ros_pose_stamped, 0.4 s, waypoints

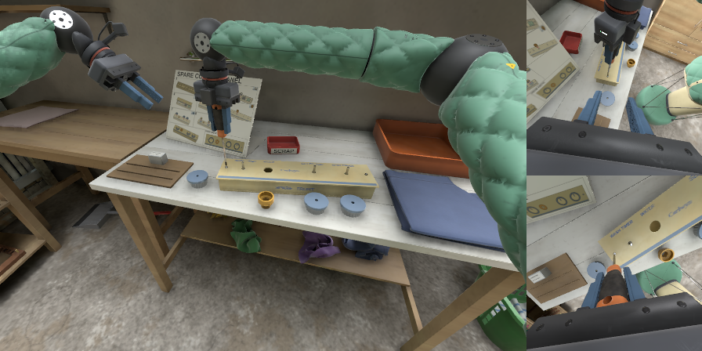R 709 175 193, 0 0 -100, -37 -93 0, 33. L 686 341 272, 0 -71 -71, -100 -1 0, 44. Base. Camera 149 12 439, 81 6 -59, 8 -100 0
right_pose: {position: {x: 0.7092, y: 0.1747, z: 0.1931}, orientation: {x: 0.982, y: -0.189, z: 0.001, w: 0.001}}
right_gripper: {position: 0.0327}
left_pose: {position: {x: 0.6863, y: 0.3414, z: 0.2721}, orientation: {x: 0.655, y: -0.651, z: 0.272, w: 0.271}}
left_gripper: {position: 0.0443}
base: {forward: 0.0000, left: 0.0000, turn_left: 0.000}

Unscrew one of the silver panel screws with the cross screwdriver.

right_pose: {position: {x: 0.7116, y: 0.1749, z: 0.1930}, orientation: {x: 0.801, y: -0.599, z: 0.000, w: 0.003}}
right_gripper: {position: 0.0000}
left_pose: {position: {x: 0.6869, y: 0.3414, z: 0.2719}, orientation: {x: 0.656, y: -0.652, z: 0.270, w: 0.268}}
base: {forward: -0.0002, left: -0.0003, turn_left: 0.000}
